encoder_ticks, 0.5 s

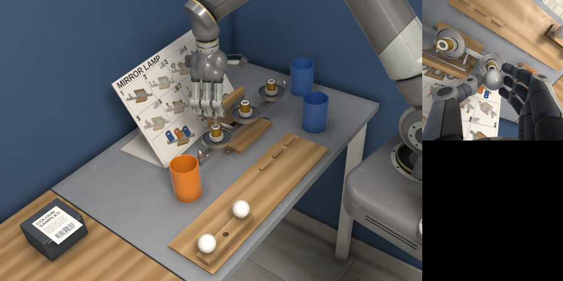R joints -9 31 2 94 -17 66 -132, 623 113 203, -2 3 -100, -56 82 4, 40, tips 0 -31 175, 30 27 177, 0 32 178, -30 26 177. Torso joints 815. Base. Camera -240 796 948, 62 -48 -62, -66 -74 -9
1948,2402,2072,3116,1857,2795,544,40,0,-31,175,30,27,177,0,32,178,-30,26,177,815,0,0,2048

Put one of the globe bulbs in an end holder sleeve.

1949,2418,2075,3129,1866,2759,557,25,0,-27,175,30,26,177,0,24,176,-30,25,177,815,0,0,2048
